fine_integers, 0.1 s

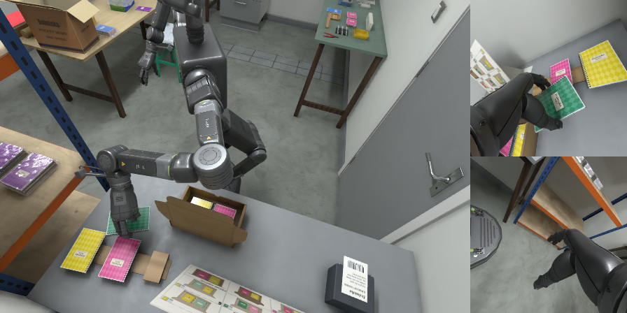R 227 -340 862, 5 -3 -100, 64 77 1, 95, tips 15 -8 124, 24 102 125, 7 102 125, -10 40 66, -21 39 60. L 336 522 916, -6 2 -100, -9 -100 -1, 83, tips 15 2 125, 24 -96 125, 6 -96 125, -10 -43 56, -22 -41 51. Base. Camera 139 907 1689, -22 -58 -79, -96 26 8
22724,-33982,86174,10502,29002,-236,9535,1462,-844,12413,2404,10193,12540,651,10189,12507,-984,4037,6607,-2127,3927,5951,33641,52174,91563,-31225,1368,933,8305,1511,179,12471,2392,-9606,12536,615,-9646,12528,-979,-4318,5552,-2177,-4147,5073,0,0,0

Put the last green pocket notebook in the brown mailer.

22743,-33964,86174,10502,28998,-220,9489,1469,-856,12440,2397,10188,12542,648,10249,12459,-987,4036,6610,-2082,3848,5893,33800,48518,91826,-30384,6880,861,6806,1545,-1460,12570,2348,-8754,12635,602,-8771,12523,-991,-4351,5530,-2141,-4146,5073,0,-2,-2
